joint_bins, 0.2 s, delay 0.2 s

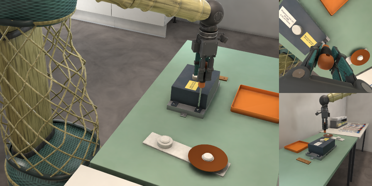R joints 97 34 66 87 -83 -71 -162, 832 -152 1010, 0 0 -100, 54 -84 0, 30. Torso joints 812. Camera 1088 -1362 1701, -32 78 -54, 92 40 3

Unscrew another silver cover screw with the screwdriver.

130 128 126 129 129 129 148 48 128
